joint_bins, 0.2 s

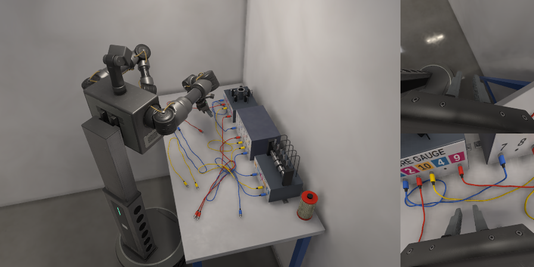R joints 94 2 -122 82 -74 -15 34, 606 -142 92, 35 -31 -88, -67 -74 0, 26. L joints 98 3 -133 136 -72 -3 137, 303 244 92, -8 45 -89, 98 19 0, 26. Torso joints 937. Base. Camera -734 -1100 1413, 58 46 -67, 59 -81 -4

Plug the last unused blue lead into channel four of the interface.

128 129 128 128 128 128 128 60 128 127 128 128 128 129 128 60 128 128 128 126
